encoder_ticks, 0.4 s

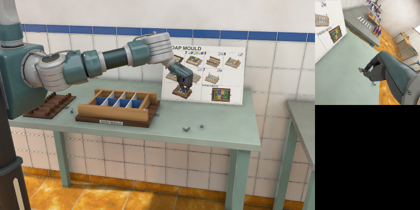R joints 105 49 -119 83 -117 89 -66, 611 -397 137, 2 -7 -100, 19 -98 8, 0, tips 15 41 124, 16 53 126, 7 44 66, -10 40 58, -21 40 53. Torso joints 705. Base. Camera -636 -881 669, 81 41 -42, 45 -89 -1
3244,2611,696,2989,715,3066,1296,0,15,41,124,16,53,126,7,44,66,-10,40,58,-21,40,53,705,0,0,2048

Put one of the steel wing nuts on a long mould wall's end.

3205,2447,745,2954,781,3172,1433,0,18,66,113,21,28,113,7,45,62,-11,42,56,-21,41,51,705,0,0,2048
